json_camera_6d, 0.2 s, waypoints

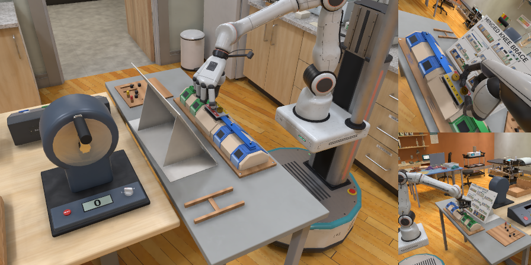R 54 -112 1402, -2 81 59, -55 48 -68, 5, tips 8 47 154, 40 82 156, 9 63 99, -14 59 88, -30 58 79. Base. Camera 825, 2 -81 -59
{"arm": {"position": [0.054, -0.112, 1.402], "rotation": [0.834, 0.338, -0.436, -0.551, 0.482, -0.681], "gripper": 0.005, "thumb": [0.008, 0.047, 0.154], "index": [0.040, 0.082, 0.156], "middle": [0.009, 0.063, 0.099], "ring": [-0.014, 0.059, 0.088], "little": [-0.030, 0.058, 0.079]}, "base": [0.000, 0.000, 0.000]}

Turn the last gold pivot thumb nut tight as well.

{"arm": {"position": [0.054, -0.112, 1.402], "rotation": [0.834, 0.338, -0.436, -0.552, 0.482, -0.681], "gripper": 0.000, "thumb": [0.014, 0.055, 0.153], "index": [0.036, 0.075, 0.154], "middle": [0.009, 0.063, 0.099], "ring": [-0.014, 0.059, 0.088], "little": [-0.030, 0.058, 0.079]}, "base": [0.000, 0.000, 0.000]}
